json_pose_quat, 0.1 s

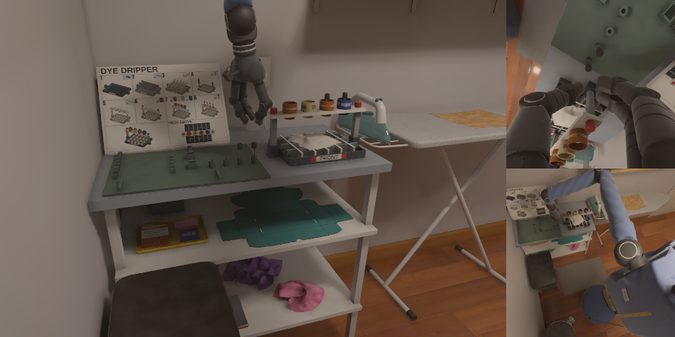R 260 -937 152, -17 -10 -98, 40 -92 2, 19, tips 0 -21 176, 15 20 178, -15 20 178. Base. Camera 619 -34 402, -34 -86 -39, -93 37 0
{"arm": {"position": [0.260, -0.937, 0.152], "rotation": [0.031, 0.975, 0.201, -0.092], "gripper": 0.019, "thumb": [0.000, -0.021, 0.176], "index": [0.015, 0.020, 0.178], "middle": [-0.015, 0.020, 0.178]}, "base": [0.000, 0.000, 0.000]}

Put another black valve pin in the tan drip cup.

{"arm": {"position": [0.287, -0.934, 0.124], "rotation": [0.034, 0.974, 0.201, -0.094], "middle": [-0.015, 0.021, 0.178]}}
